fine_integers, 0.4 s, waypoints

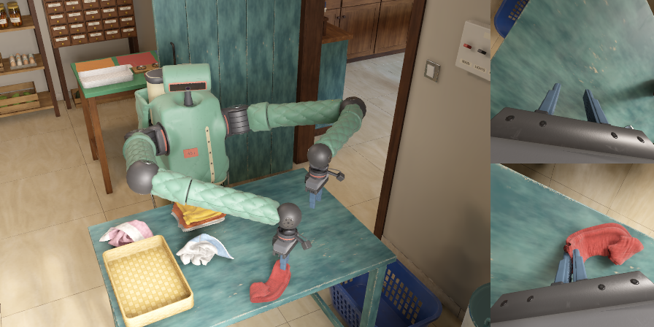R 898 -15 56, 5 -7 -100, 52 -85 9, 5. L 743 223 146, 0 0 -100, 49 -87 0, 44. Base. Camera 1937 -736 1282, -74 40 -54, 48 87 -1
89752,-1524,5556,29417,8345,401,484,74348,22341,14575,30375,7967,-37,4435,0,0,0

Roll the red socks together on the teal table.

90296,-3126,9660,29797,8377,170,632,74357,22347,14546,30372,7966,-40,4435,1,0,3
